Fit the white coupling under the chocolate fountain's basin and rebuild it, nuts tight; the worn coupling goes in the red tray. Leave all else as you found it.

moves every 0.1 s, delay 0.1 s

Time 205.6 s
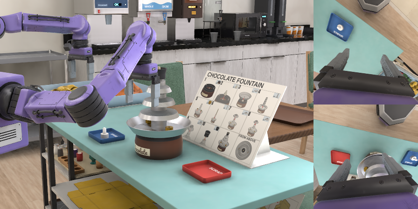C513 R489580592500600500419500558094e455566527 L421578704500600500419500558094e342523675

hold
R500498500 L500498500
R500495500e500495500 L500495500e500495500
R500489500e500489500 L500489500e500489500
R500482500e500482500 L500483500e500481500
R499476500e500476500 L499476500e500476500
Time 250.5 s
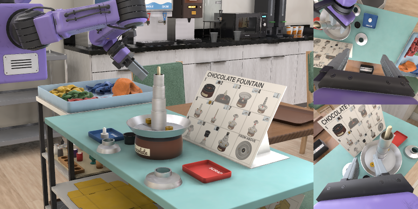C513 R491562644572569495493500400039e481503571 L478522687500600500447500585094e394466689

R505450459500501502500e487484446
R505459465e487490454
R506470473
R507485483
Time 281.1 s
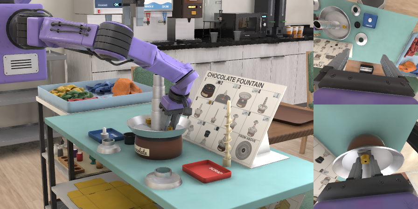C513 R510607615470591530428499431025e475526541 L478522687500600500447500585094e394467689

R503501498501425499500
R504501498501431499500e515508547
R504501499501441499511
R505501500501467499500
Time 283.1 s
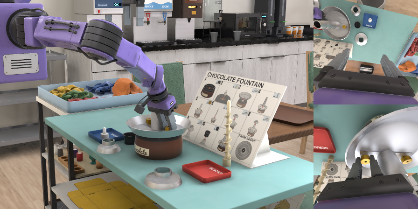C513 R513608615530591530429501571026e467523529 L478522687500600500447500585094e394466689

R499499501500470500500
R498499502500456500500
R498499501500450500500e500502501
R498499501500449499500
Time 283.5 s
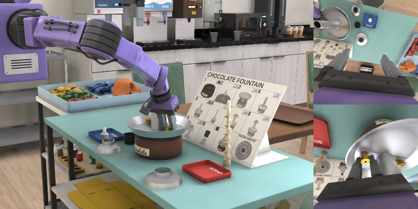C513 R512608616515591539407499538026e466522528 L478522686500600500447500585094e394466689

R498499501500449499500
R499499501500448499500
R499500500500444499500
R499500500501440499500e519507529
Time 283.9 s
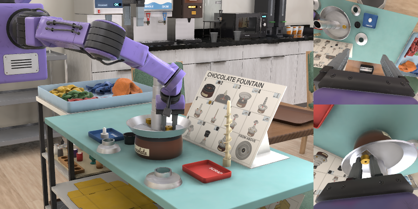C513 R511607616491591541402499480025e470523533 L478522686500600500447500585094e394466689

R500500499501435499500
R501500499501431499500
R502500499501429499500
R503501498501430499500e518509548
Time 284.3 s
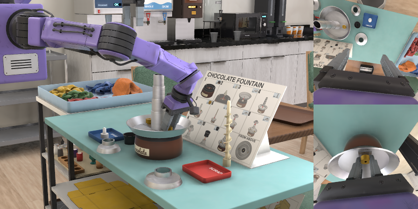C513 R510607615464590524442499418025e477525546 L478521686500600500447500585094e394466689

R503501499501438499500
R504501499501450499500
R504501500501468499500
R504501501501483499500
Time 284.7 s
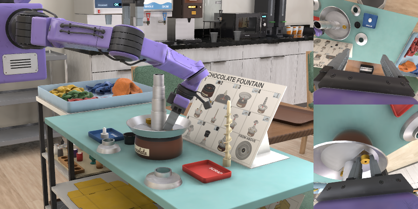C513 R510607614457590499499499400025e481527558 L478521686500600500447500585094e394466689

hold
hold
hold
R504501502501513499511
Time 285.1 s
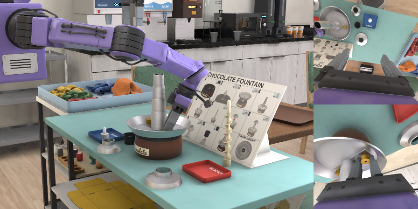C513 R510607614457590497505499400025e481527559 L477521686500600500447500585094e394466689

R504501503501528499500
R503501502500547499500
R501499501500560499500e486495457
R500498501501569499500
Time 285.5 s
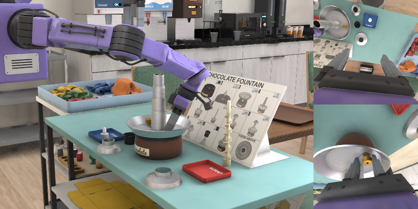C513 R511608615461591515464499407036e479526551 L478522687500600500447500585094e394466690

R499497502501573500500
R500498503501574500500
R501498503501574500500e474494457
R502498503501572500500
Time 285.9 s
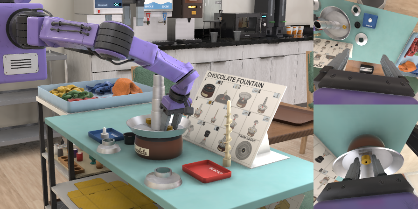C513 R511608616485591538407500463036e471523535 L478522686500600500447500585094e394466690

R503498502502569500500
R503498501502566500500
R503499499502563500500
R502500499501558500500
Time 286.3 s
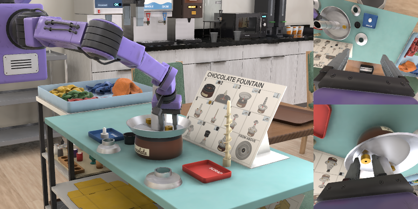C513 R512607616516591539407500537036e466522528 L478521686500600500447500585094e394466689

R501501498501551500481
R501501499501530499500
R500500500501502499500
R499500501500476500500e496502496
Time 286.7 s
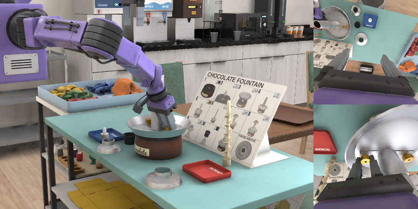C513 R513607615530590530429500570025e467522529 L478522687500600500447500585094e394466689

R499499502500458500500
R498499502500450500500
R498499501500448500490
R498500501500447500500
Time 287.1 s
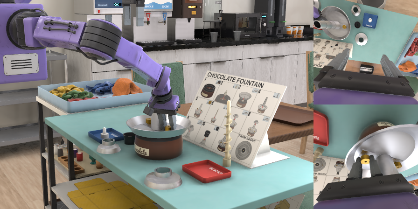C513 R512607616511591541404500527025e466522528 L478522686500600500447500585094e394466689

R498500500500446499500
R499500500500442499500e516507523
R499500499500438499500
R500500499500433499500
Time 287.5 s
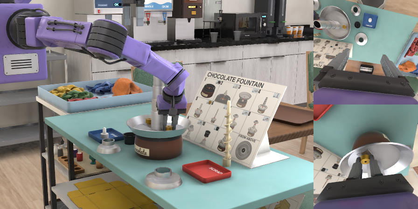C513 R511607616484590540407500464025e471524534 L478522687500600500447500585094e394466689

R501500498500429499500
R501500498500426499500
R503501498500425499500e521509554
R503501498501430499500
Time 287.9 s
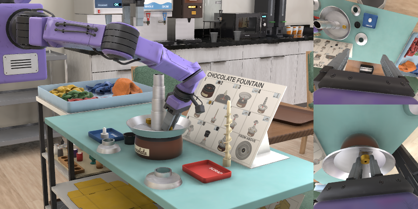C513 R510607615460590516462499408025e479526550 L478521686500600500447500585094e394466689

R504501499501441499511
R504501500501466499500
R505501501501498499500
R502500501500530499500
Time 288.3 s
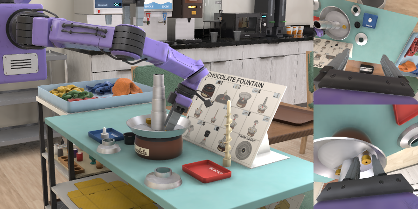C513 R511608615457590497508500400036e481527559 L478522687500600500447500585094e394466689

R500499501500554499500e490495464
R499498501500569500500
R500499502500575500500
R501498503501578501500e476494448
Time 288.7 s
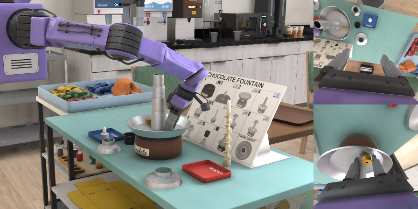C513 R511607615465591523445500417036e477525546 L478521686500600500447500585094e394466689

R501498504501578500500
R501498503501576500500
R501498502501573500500
R502498501502569500500e481498475
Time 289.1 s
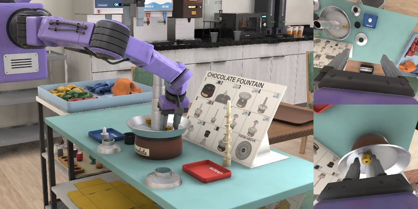C513 R512607616495591541401500488036e469522532 L478522686500600500447500585094e394466690

R503499500502565500500
R503500499502562500500
R502500499501557500500
R501500499501547499481
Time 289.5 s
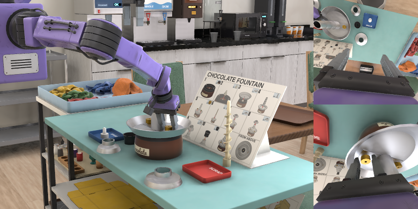C513 R512607615523591535417500555036e466522528 L478522686500600500447500585094e394466689

R501500500501521499500
R500500501501494500500
R499500501500470500500
R498499502500457500500
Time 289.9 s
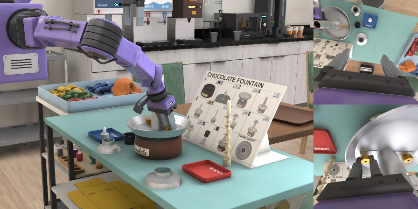C513 R513607615526591533421500562025e466522528 L478522686500600500447500585094e394466689

R498499501500451500500
R498499501500449500500
R498499501500448500500e508503511
R498500500500447499500
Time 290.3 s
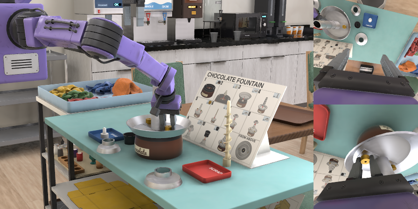C513 R512607616504591542401500510025e467522529 L478522687500600500447500585094e394466689

R499500500500445499500
R499500500500441499500
R500500499500436499500
R501500498500431499500e524509545
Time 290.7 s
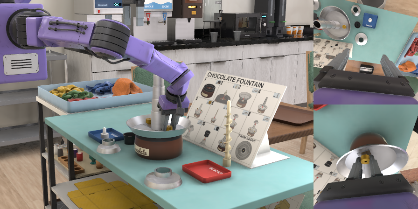C513 R511607615477591536415499448025e473523538 L478521687500600500447500585094e394466689

R502500498501428499500
R503501498501429499500
R503501498501438499500
R504501499501450499500
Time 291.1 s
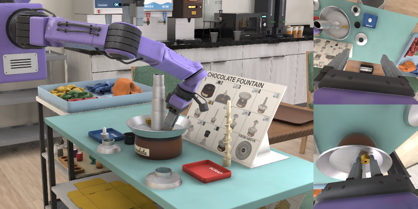C513 R510607614458590510476499403025e480526553 L478521686500600500447500585094e394466689

R505501500501468499500
R505501501501483499500
hold
hold
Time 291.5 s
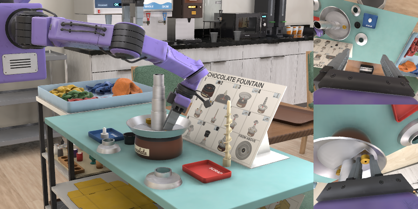C513 R510607614457590498504500400025e481526559 L477521686500600500447500585094e394466689

hold
R505501502501513499511e498502491
R505501503501528499500e495500481
R503501502500547499500e490500466
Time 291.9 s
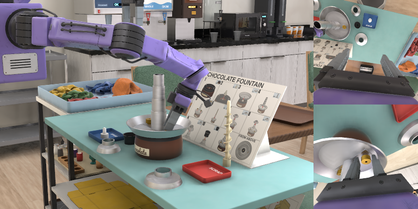C513 R511607615457590503494500400036e481526557 L478522687500600500447500585094e394466689

R500499501500560500500
R499498501500569500500
R499497502501573500500
R501498503501574500500
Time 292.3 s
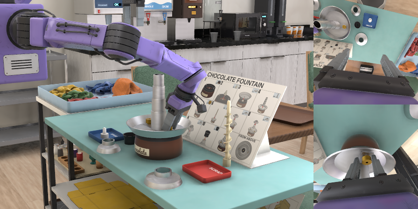C513 R511607615470591529430500429036e476524542 L478521686500600500447500585094e394467689

R501499503501574500500
R502499503501572500500
R502498502501569500500e480497474
R503498501502565500500
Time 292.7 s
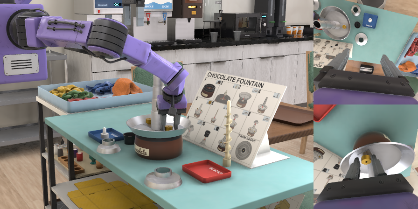C513 R512607616501591541400500502036e468522530 L478522686500600500447500585094e394467689

R503499499502563500500
R503500499501558500500
R501501498501551499481
R501500499501530499500
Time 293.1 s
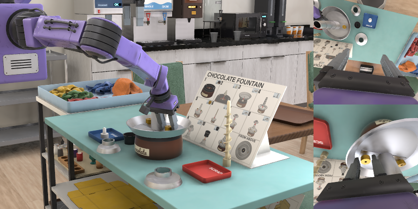C513 R513607615526591532422500563027e466522528 L478522686500600500447500585094e394466689

R501500500501502499500
R500499501500475500500
R499499502500458500500
R498499502500451500500e499501500
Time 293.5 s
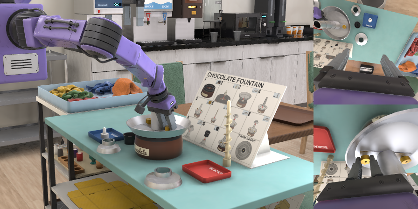C513 R512607615523591536416500554026e466521528 L478522686500600500447500585094e394466689

R498499501500448500500
R498499501500447499500
R498499501500446499500
R499500500500443499500e516506523
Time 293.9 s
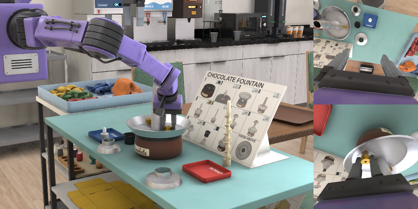C513 R512607616498591542400499498026e468522531 L478522687500600500447500585094e394466689

R499500500501439499500
R500500499501434499500
R501500498501429499500
R501500498501425499500
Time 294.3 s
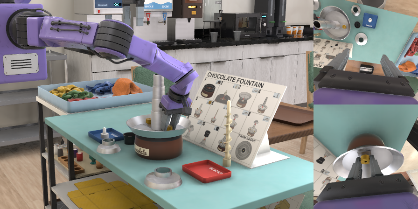C513 R511607615471591531426499433025e475524541 L478521687500600500447500585094e394466689

R501501499501424499500e520510552
R502501499501430499500
R503501499501440499511
R503501500502464499500
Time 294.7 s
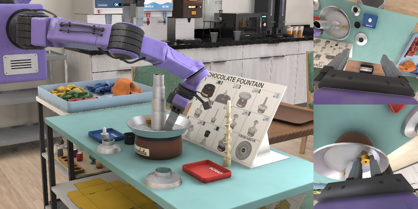C513 R510607614457590501497499400028e481526557 L478521686500600500447500585094e394466689

R503501501501493500500
R501500501501523500500
R500499501500546500500
R499499501500559499500
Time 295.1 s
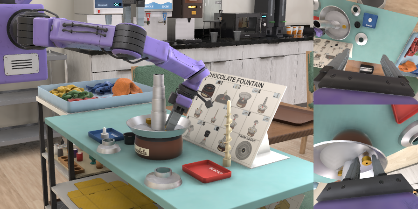C513 R511607615458590505488500401036e481526556 L478522687500600500447500585094e394466689

R500499502500565500500e482495452
R500499502501567500500
R501499503501568500500
R501498503501568500500
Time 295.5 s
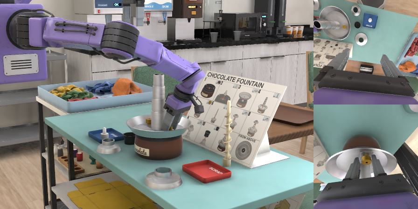C513 R511607615473591532424500435036e475524541 L478522686500600500447500585094e394467689

R501498502501568500500
R502498502501567500500
R502498501501565500500
R502499501501563500500e487499485
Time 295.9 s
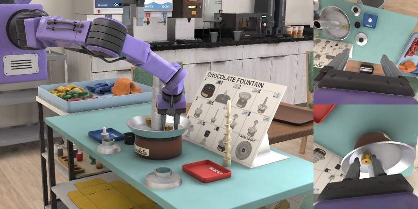C513 R512607615502591541400501504036e468521530 L478521686500600500447500585094e394467689

R502500500501562500500
R502500499502557500500
R502500498502550499500
R501500499501530499481
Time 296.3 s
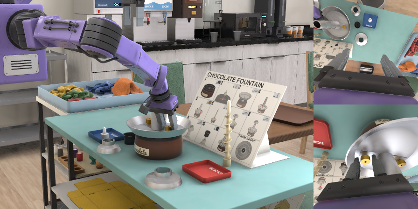C513 R512607615527591532423500564036e466521528 L478522686500600500447500585094e394467689

R501499501500504500500
R500499502500478500500
R499499502500461500500
R499499502500453500500
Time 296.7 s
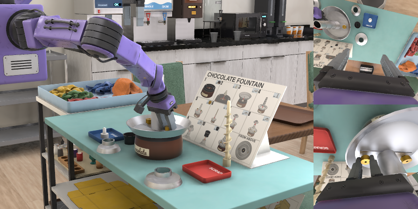C513 R512607615524591535418500557025e466521528 L478522686500600500447500585094e394467689

R498499502500450500500e502502503 Le500499500
R498499501500449500490
R498499501500448500500
R499499501501446499500
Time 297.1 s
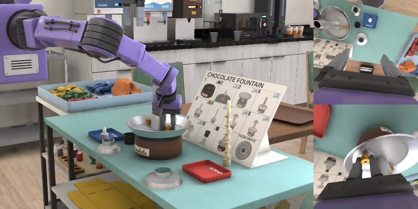C513 R512607615501591542400500503025e468521530 L478522686500600500447500585094e394467689

R499499501501444499500
R499500500501439499500e520506532
R500500499501434499500
R501500499501430499500
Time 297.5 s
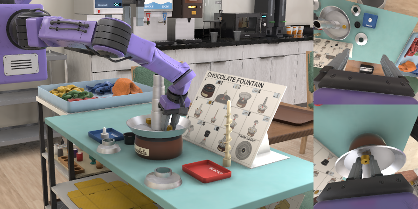C513 R511607615474591534420499441025e474523539 L478522687500600500447500585094e394467689

R502500499501428500500e522508552
R503501499501432500500
R503501499501441500500
R503500499501457499500
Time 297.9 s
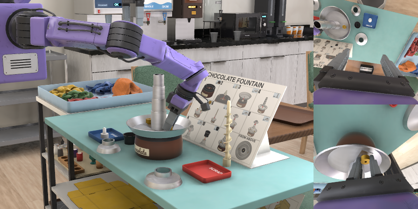C513 R510607614457590507483500401025e480525555 L478521686500600500447500585094e394466689

R503498500
R503497501
hold
R503497501500499499500
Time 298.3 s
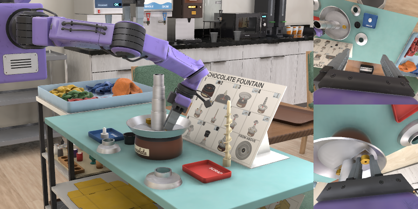C513 R510607614457590498504500400025e481525558 L478521686500600500447500585094e394466689

hold
hold
R503499502
R503499502501503499511
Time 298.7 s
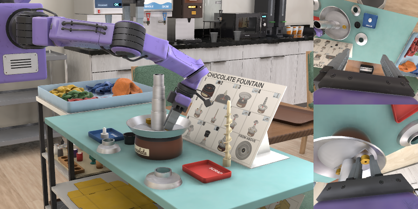C513 R510606614457590498505500400025e481525559 L478521686500600500447500585094e394466689

R503501502501514499500
R502502502501529499500e495501480
R500503502500547500500
R499501501500560500500
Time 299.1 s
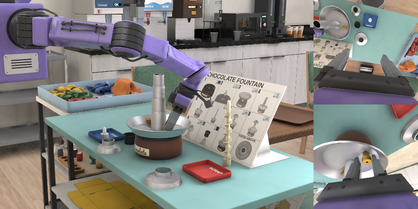C513 R511607615459591509479500402036e480525554 L478522687500600500447500585094e394466689

R499499502500569500500e479495449
R500498502501573500500
R501498503501574500500
R501498503501574500500
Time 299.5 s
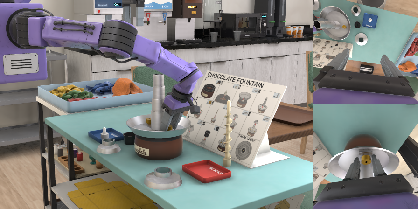C513 R511607615478591535416500446036e473523538 L478522686500600500447500585094e394466689

R502498503501571500500
R502498502501569500500
R503499501502565500500e486500484
R503500499502563500500
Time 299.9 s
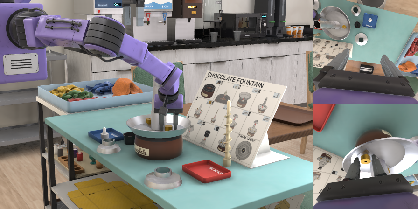C513 R512607616509591540402500521036e467521529 L478522686500600500447500585094e394466689

R502500499502558500500
R501500498501551499481
R501500499501530499500
R501500500500503499500
